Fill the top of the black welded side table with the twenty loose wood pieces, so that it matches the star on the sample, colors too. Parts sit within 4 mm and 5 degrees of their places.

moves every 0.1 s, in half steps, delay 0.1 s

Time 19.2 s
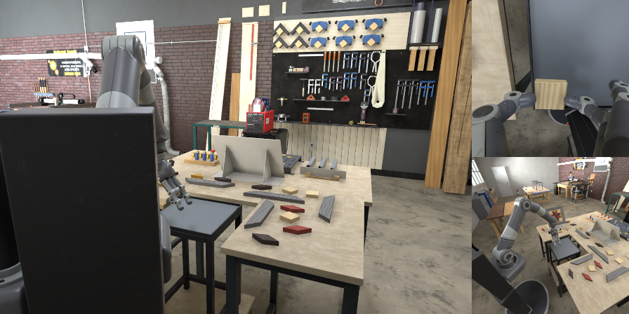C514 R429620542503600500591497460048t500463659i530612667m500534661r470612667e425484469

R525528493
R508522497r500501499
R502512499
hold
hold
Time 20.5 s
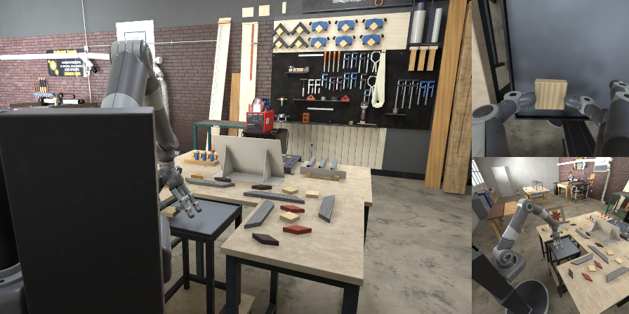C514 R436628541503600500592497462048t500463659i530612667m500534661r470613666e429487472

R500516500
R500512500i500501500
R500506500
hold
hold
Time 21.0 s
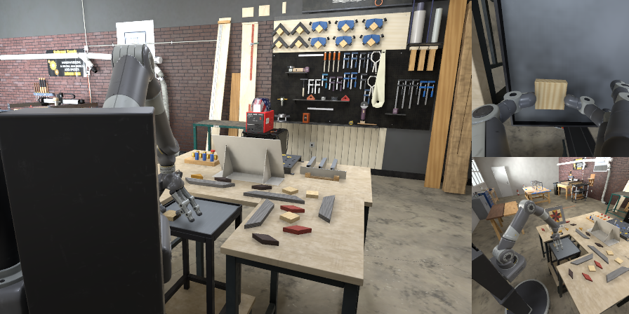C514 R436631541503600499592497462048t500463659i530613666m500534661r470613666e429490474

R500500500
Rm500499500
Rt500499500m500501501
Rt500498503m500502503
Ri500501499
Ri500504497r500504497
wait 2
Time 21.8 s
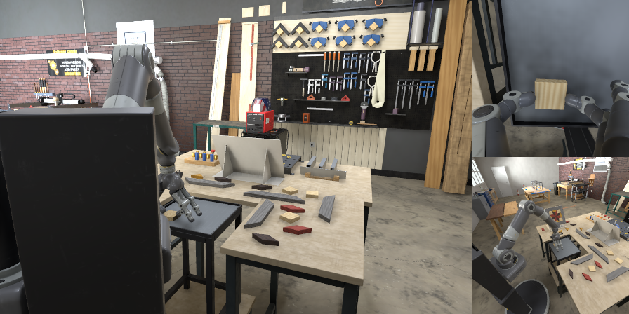C514 R436631541503600500592497462052t500461662i530614665m500536664r470614665e429490474

R502482499t500500499m500499499
R510464500500504500500
R540458500500520500500i500503497m500500499r500503498
R574464499500536500500t500500499i500505496r500505496e530484487
R594478501501544502500i500506495r500506495
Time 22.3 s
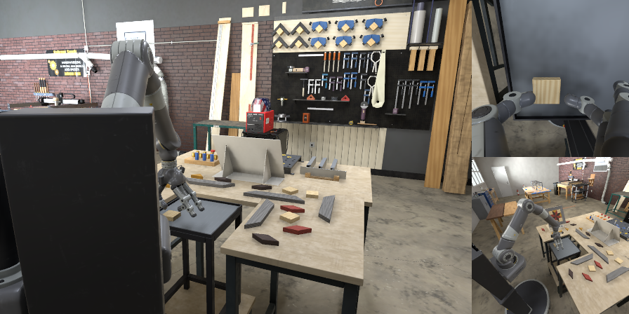C514 R439625541503600499590497456051t500461662i530617663m500536663r470618663e430486472

R603490500500548503500i500505496
R602498498498548501500r500503497
R602502498500548500500
R603502500500548500500i500501499
R603502497498548501500
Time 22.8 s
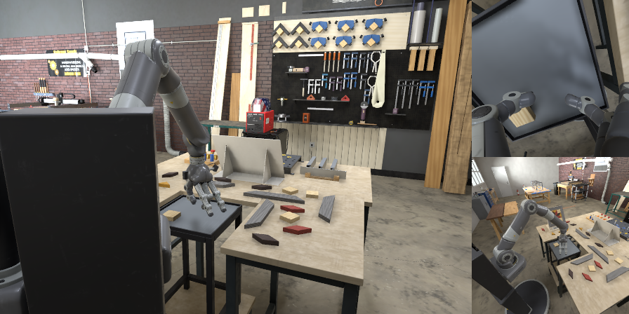C514 R467622541501600499561498421052t500461661i530624658m500536663r470624657e440487473

R603502500500548500500r500501500
R603500500500548500500e544522512
R602500498500548500500e547526512
R603502500500548500500e544530514
R603500500500548500500
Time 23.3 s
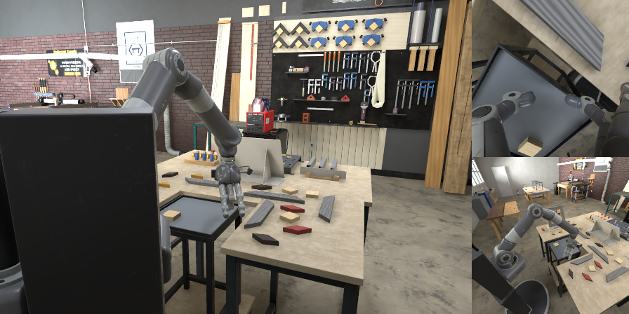C514 R496622540499600497517498402052t500461661i530624657m500536663r470625657e452494477

R602500498500548500500
R602502498500548500500
R603502500499548498500
R603502500499548498500
R602502498500548500500
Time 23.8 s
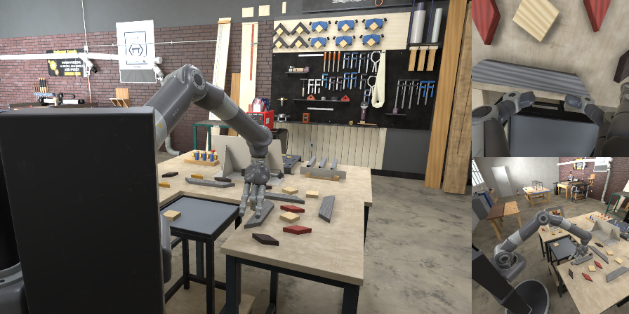C514 R525623540498600497470496405052t500461661i530624657m500536663r470625657e465506481

R599500498500546500500
R592500498499544498500
R577502499499536498500
R560502500500528500500
R540504500502518499500
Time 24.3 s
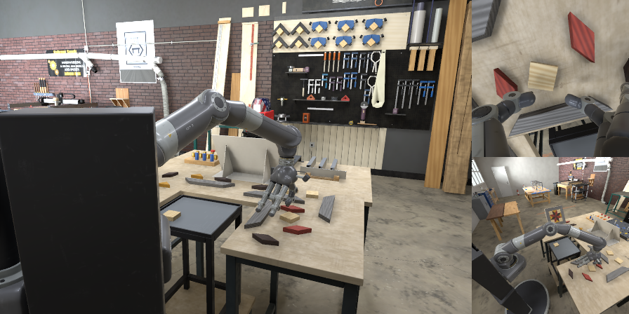C514 R551623540496600496433494426052t500461661i530624657m500536663r470625657e481524482

R522508499502510499500
R508504501
hold
hold
hold
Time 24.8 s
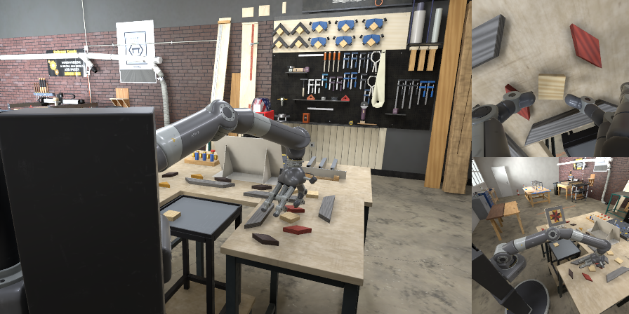C514 R557624540496600496426494433052t500461661i530624657m500536663r470625657e486529481

hold
R499510498
R499522496
R499528496499502498500
R499528496
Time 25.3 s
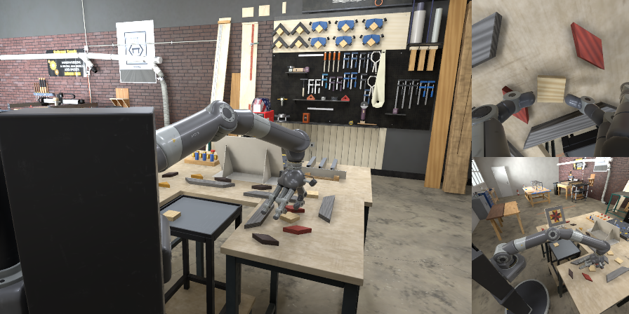C514 R557627539496600496426495433052t500461661i530624657m500536663r470625657e486530481

R500522497
R499516498
hold
hold
R500500500
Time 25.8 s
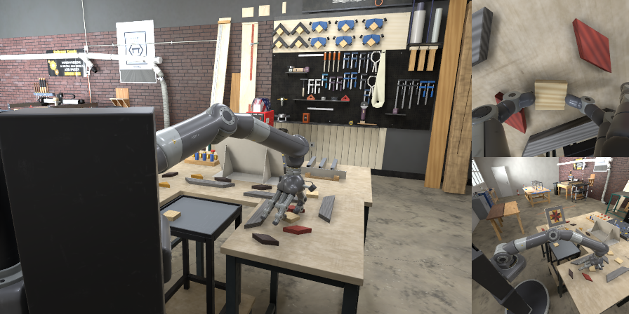C514 R556632539497600496425495434052t500461661i530624657m500536663r470625657e486532482

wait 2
Rt500504497
R498500501501498502500t500505497
Rt500502499
R500500500t500500501i500498502m500496499r500499501
Rt500501501i500493506m500493498r500494505
Ri500493506r500491507
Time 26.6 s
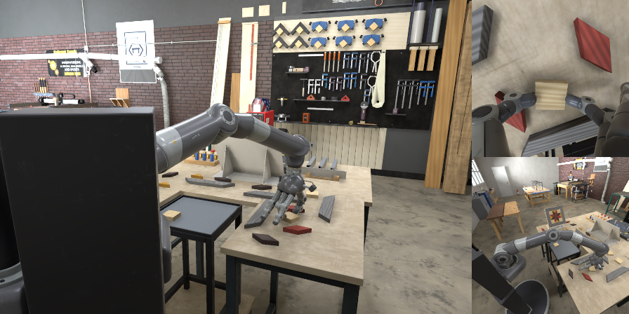C514 R556632539496600497426495433050t500464659i530624657m500536663r470625657e486532482

Ri500492506r500492506
R500500500t500502499i500492506r500492506
R500498500i500492506r500492505
R500494500i500492505r500492505
R500490500i500492505r500492505
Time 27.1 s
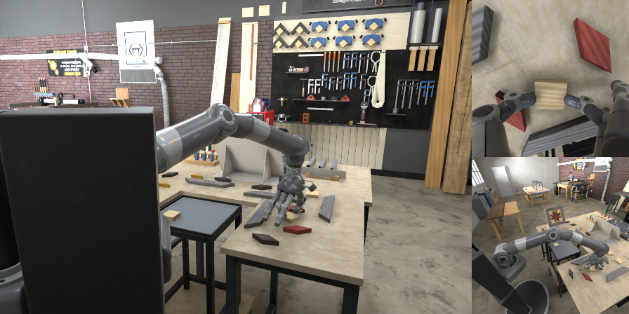C514 R556631539496600497426495433047t500463659i530612667m500534662r470612667e486532482

R500484500i500493504r500492504
R500476500i500493504r500493504
R500466500
R500460500
R500460500
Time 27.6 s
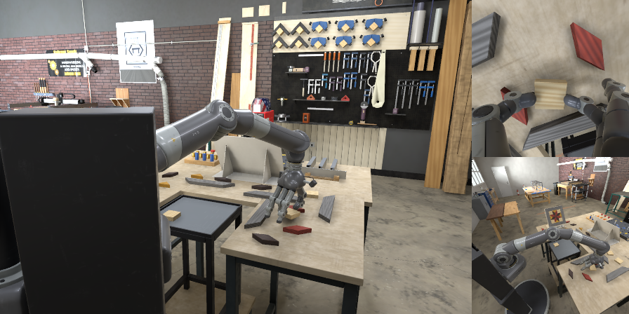C514 R556626539496600497426495433047t500463659i530602673m500534662r470601673e486529481

R500466500
R500476500
R500490500
hold
hold
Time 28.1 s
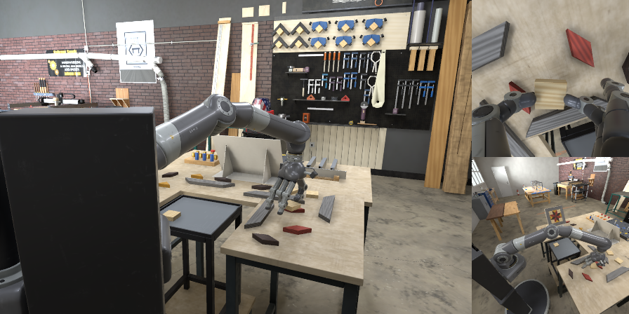C514 R557618539496600497426495433047t500463659i530601674m500534662r470600673e485525481

hold
R482498496500490500500
R462500496502476499500i500501499m500498499r500501499e472454499
R438498495503462500500i500503498r500503498e458438497
R422498489503450500500t500501500i500505497r500505497e445430497
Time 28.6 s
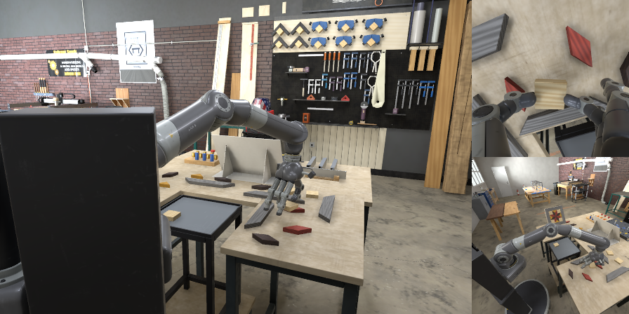C514 R553619538497600497432495427047t500463659i530601674m500534662r470600673e482520481

R412498490502444499500i500506497r500506497e441428492
R410498488500442500500i500506497m500499499r500506497
R409498486500442500500i500505497r500505498
R410500488500442500500t500501499r500503498
R409500489500440500500i500503498r500502499
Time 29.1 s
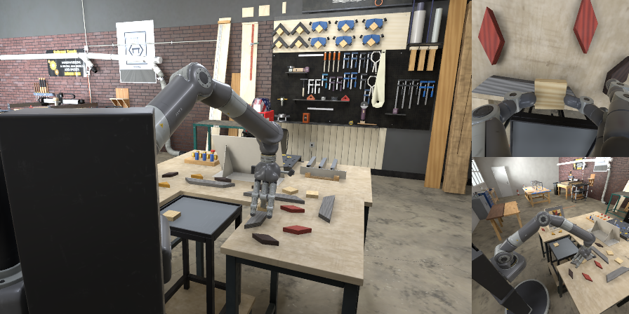C514 R529619535498600498480498402047t500463660i530609669m500534662r470609669e467501478

R409500489500440500500r500502499
R409500489500442500500r500502499
R407500488500442500500i500501499r500501499
R410500488499442498500i500501499r500502498e473464475
R410500488499442498500r500501499
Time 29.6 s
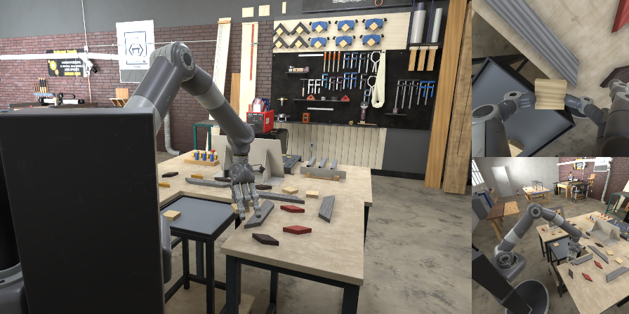C514 R503619532500600499537499407048t500463659i530611667m500534662r470612667e456488471

R410500488498442501500
R409500489498444501500i500501500
R414502490499446498500
R422506489497450500500
R438518492498460501500
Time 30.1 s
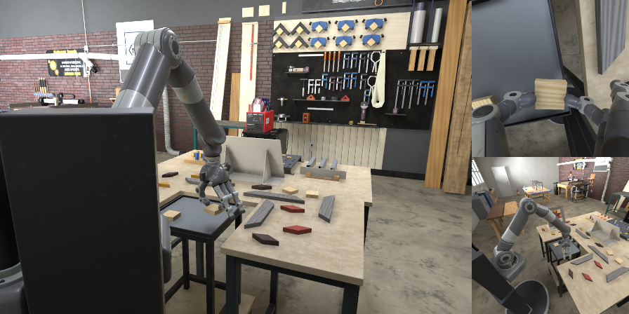C514 R478619529503600499581497442048t500463659i530613666m500534662r470613666e448481465

R459528496500472500500i500500499
R478528497498486501500
R492520499
R500512500i500501500
hold
